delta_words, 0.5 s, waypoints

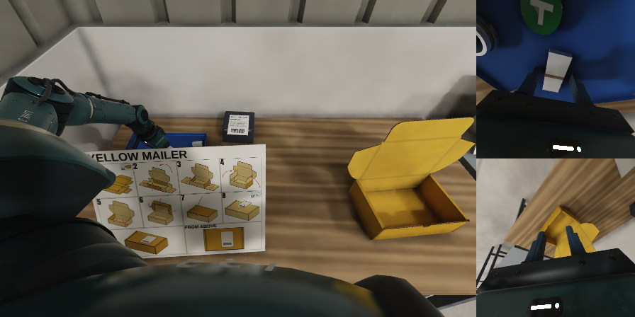R 370 296 144, 3 96 28, -83 -13 54, 40. L -275 624 587, 14 97 17, -81 2 58, 57. Base. Head 32 48. Camera 642, 0 74 67, 100 0 0

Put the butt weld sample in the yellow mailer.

R away 1 L right 1 tipaway 0 close 49 B500500500 E500500
